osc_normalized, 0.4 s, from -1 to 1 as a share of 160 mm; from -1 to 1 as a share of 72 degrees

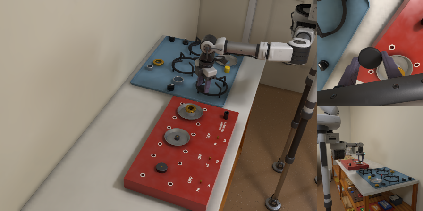R 610 421 141, 0 0 -100, -74 68 0, 48. Base. Camera 316 1848 1164, 26 -74 -62, -93 -36 4

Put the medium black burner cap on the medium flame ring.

[0.096, 0.528, -0.048, -0.007, 0.003, 0.028, 0.21, 0.000, 0.000, 0.000]
